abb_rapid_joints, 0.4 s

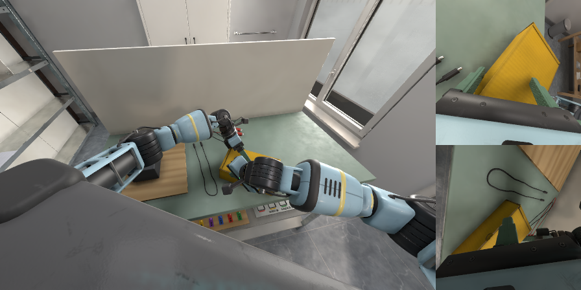R joints 79 18 -88 111 -139 68 -60, 422 74 958, 40 44 -80, 27 78 57, 0. L joints 77 19 -71 57 -78 69 -34, 567 51 917, -8 -63 -77, -85 -35 38, 96. Torso joints 499. Base. Camera 114 27 1426, 66 23 -71, 33 -94 0
T_ROB_R: MoveAbsJ [79.4,18.1,-87.5,111.2,-138.6,67.5,-59.8], vmax, fine, tool0;
T_ROB_R: g_MoveTo 0.0;
T_ROB_L: MoveAbsJ [76.9,19.1,-70.7,56.8,-78.0,69.3,-34.4], vmax, fine, tool0;
T_ROB_L: g_MoveTo 96.1;
Set_torso [499.4];
Set_base [0.0,0.0,0.0];

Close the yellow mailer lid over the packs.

T_ROB_R: MoveAbsJ [79.5,18.0,-87.5,111.2,-138.5,67.5,-59.9], vmax, fine, tool0;
T_ROB_L: MoveAbsJ [76.5,18.9,-70.8,56.1,-78.2,68.9,-35.4], vmax, fine, tool0;
Set_base [-0.1,0.1,0.0];
